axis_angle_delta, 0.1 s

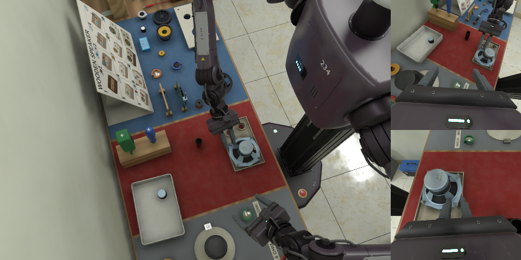R 301 -23 34, -10 67 -74, 99 15 0, 21. L 350 238 197, 29 -64 -71, -91 -42 0, 84. Base. Camera 513 323 1149, -9 -36 -93, -96 29 -3

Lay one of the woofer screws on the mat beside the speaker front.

right position: 0.0 0.0 -0.1; gripper: 0.0
left position: 0.0 0.0 0.0
base: 0.0 0.0 0.0
